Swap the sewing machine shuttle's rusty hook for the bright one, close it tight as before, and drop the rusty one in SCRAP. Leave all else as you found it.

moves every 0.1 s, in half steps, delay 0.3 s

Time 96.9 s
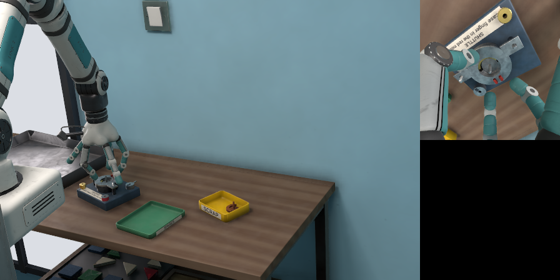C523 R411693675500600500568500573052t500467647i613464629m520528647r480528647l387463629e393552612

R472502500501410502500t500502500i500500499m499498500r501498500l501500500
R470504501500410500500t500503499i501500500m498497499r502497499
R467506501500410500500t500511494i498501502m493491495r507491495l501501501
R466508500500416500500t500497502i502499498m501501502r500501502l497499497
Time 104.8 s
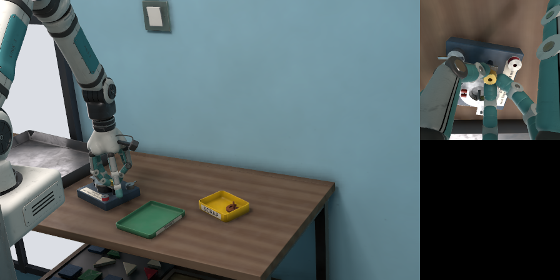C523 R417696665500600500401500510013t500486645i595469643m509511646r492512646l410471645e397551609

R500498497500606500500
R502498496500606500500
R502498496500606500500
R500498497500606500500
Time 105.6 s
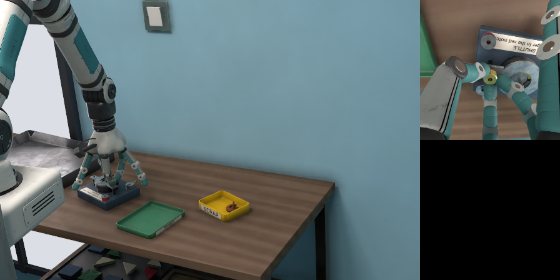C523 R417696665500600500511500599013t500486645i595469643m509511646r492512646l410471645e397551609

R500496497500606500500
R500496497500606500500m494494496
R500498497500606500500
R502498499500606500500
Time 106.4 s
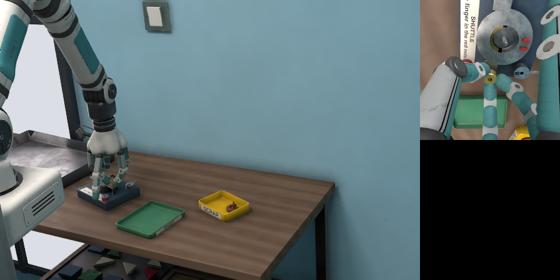C523 R417696665500600500599500487013t500486645i595469643m509511646r492512646l410471645e397551610

R502498499502606499500
R502496499500604500500
R502498499500606500500
R500498497500586500500
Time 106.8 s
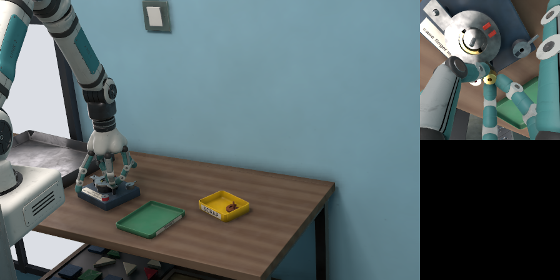C523 R417697665500600500561500421013t500486645i595469643m508512646r492512646l410471645e397551609

R500496497500544500500
hold
hold
Rt500507496i504499497m496495497r503494496
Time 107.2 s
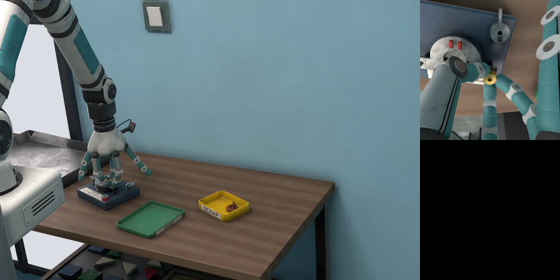C523 R417697665500600500492500400013t500486645i595469643m508512646r491512646l410471645e397551610

Rt500503499i502500499m499498499r501498499
R502498499500494500500t500499500i501500500m500501500r500501500
R502498499500486500500
R500498497500470500500m500501500r500501500
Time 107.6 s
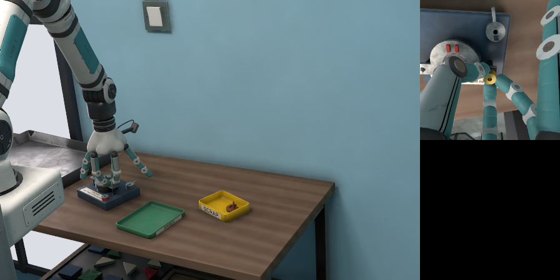C523 R417696665500600500487500401013t500486645i595469643m508512646r491512646l410471645e397551610

R500498497500450500500t500499500m501500500r499501500
R500498497501426502500t500498500i503499498m502501500r499502500l496499498
R500498497501406502500t500498500
R502498496500398500500r499501500
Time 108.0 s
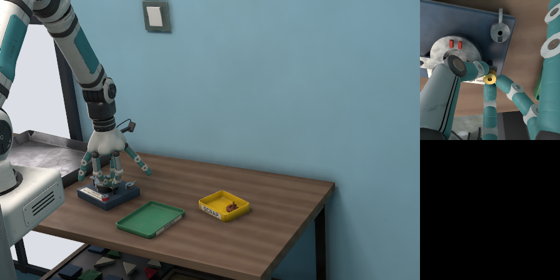C523 R417696665500600499504499400016t500484646i595469643m509514646r491513646l410471645e397551610

R502498499500396500500i508497494m501501500l489496493
R502498499500394500500t500499500i509497493m501501500l487496492
R500500497500394500500i511496491r499501500l485495489
R500500497500396500500i508497493l490496492
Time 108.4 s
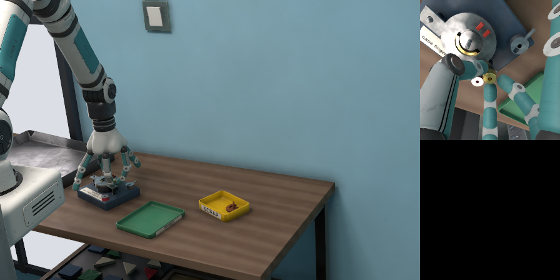C523 R417696665500600500567500425020t500482646i598468641m510514646r490515646l407470643e397551609

R500498497500396500500i506498494l496498496
R502498499501394502500i504499496l496499497
R502498499501394502500l496499497
R503498497500396500500t500499501
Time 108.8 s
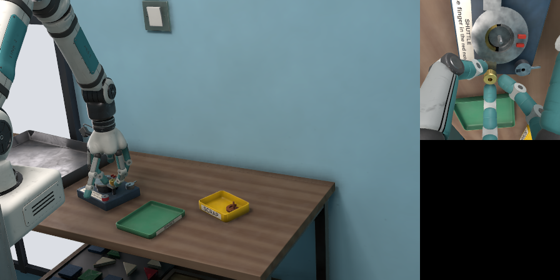C523 R417697665500600500600500494022t500481646i609464632m511515646r489516646l393465634e397551610

R500498497500396500500l496499496
R500498497500396500500
R500498497500396500500
R502498499500394500500
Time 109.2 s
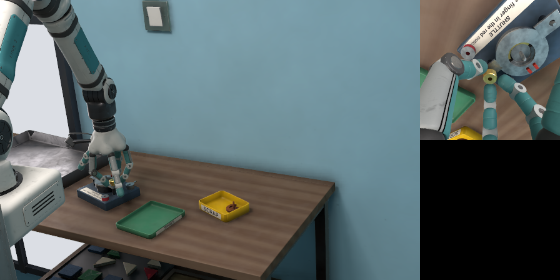C523 R417696665500600500575500567023t500481646i612464629m511515646r489516646l390464632e397551609

R502498499500394500500
R500498497500396500500
R500498497500396500500
R500498497500396500500
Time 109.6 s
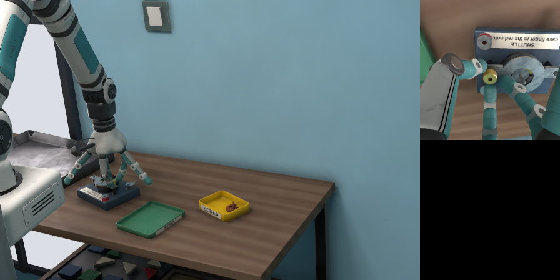C523 R417696665500600500505500600023t500480647i612464629m511515646r489516646l390465632e397551609

R502498499500396500500
R500498497500394500500
R500498497500394500500
R500498497500396500500l496498496
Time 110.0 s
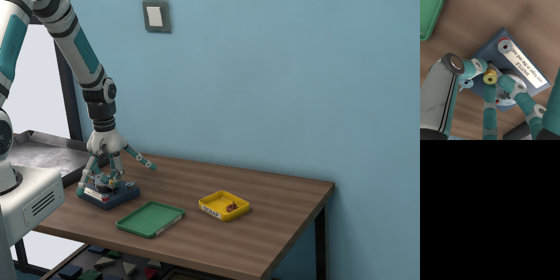C523 R417696665500600500434500575023t500480647i612464629m511515646r489516646l390465632e397551609

R502498499500396500500
R502500499500396500500l497499497
R500498497501396502500l499500499
R500498497501394502500
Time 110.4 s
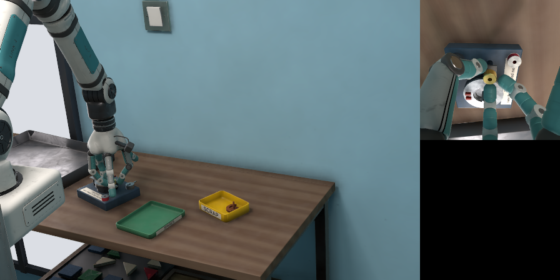C523 R417696665500600500400500506023t500480647i612464629m511515646r489516646l389464631e397551609

R502498496500394500500
R502498499500414500500l498499498
R502498499500456500500
hold
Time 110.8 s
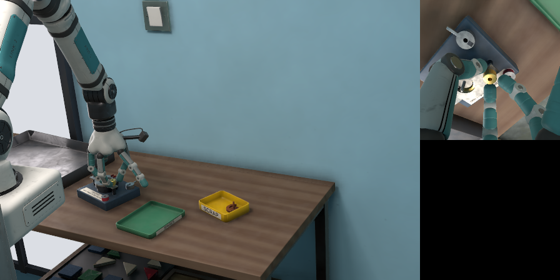C523 R417696665500600500425500434023t500480647i612464629m511515646r489516646l389464631e397551609

Rl500500499
R500498497
Rt500504500m498498500r501498500
Rt500506500m497496500r503496500
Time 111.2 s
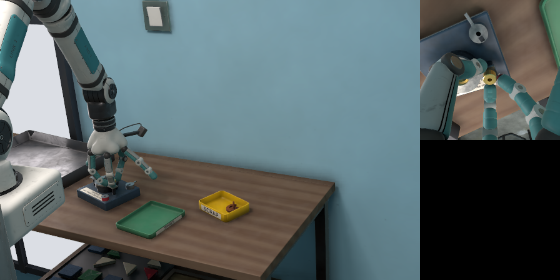C523 R417696665500600499448499415023t500480647i612464629m511515646r489516646l387463629e397551610

R500498497500504500500l499500500
R500498497500508500500t500505500m497496500r503496500
R500498497500520500500t500503498m499499499r501499499
R500498497501538502500t500507496i499500502m497496497r503496497l503501503
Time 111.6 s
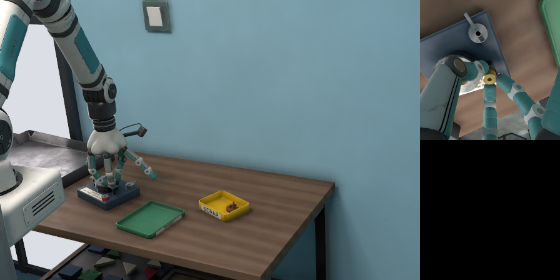C523 R417696665500600499447500415017t500484647i612464629m510513647r490514647l388463629e397551610

R500500497503560500500t500510493i496501504m495493495r504493495l506502505
R502498499500584500500t500511493i494502505m494493495l507502506
R502498499500598500500t500511494i494502505m494493495r504492496l506502505
R502498499500604500500i494502505l506502505
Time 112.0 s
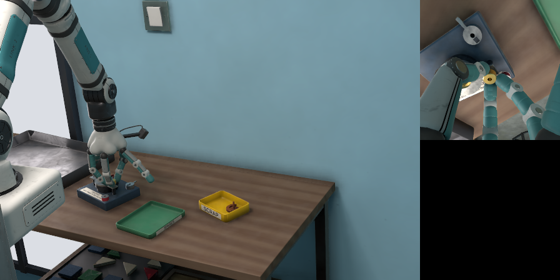C523 R417696665499600500430500429014t500485647i612464630m509512646r492513646l388464630e397551609

R500496497500604500500i494502505l506502505
R502498499500604500500i494502504r504492495l506502504
R502498499500606500500i494502504l505502504
R502498499500606500500i494502504m495492495l503501502
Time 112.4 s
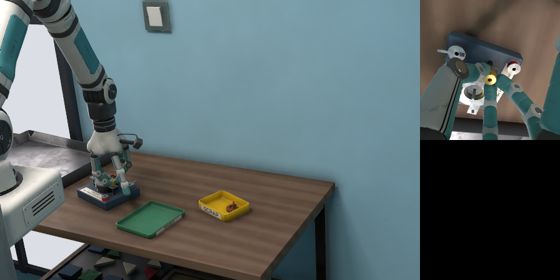C523 R417696665500600500400500493013t500486646i605466636m508512646r492512646l396466636e397551609

R502498499500604500500i493502504l504501502
R502498499500604500500i493502504l501500500
R500498497500606500500
R500498497500606500500i495502502
